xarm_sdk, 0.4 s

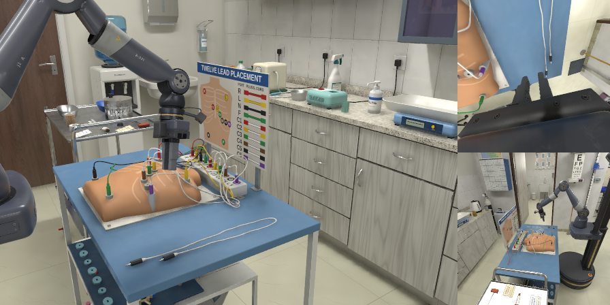R 505 -79 193, -23 -25 -94, 15 -96 22, 21. Base. Camera 110 -986 563, 51 80 -32, 84 -54 -1
arm.set_servo_cartesian([504.6, -78.6, 193.0, 166.9, 14.9, 5.6])
arm.set_gripper_position(159)
base.move(0.0, 0.0, 0.0)

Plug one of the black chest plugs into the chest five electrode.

arm.set_servo_cartesian([450.9, -136.6, 146.2, 170.7, 31.1, 0.7])
base.move(0.0, 0.2, 0.0)
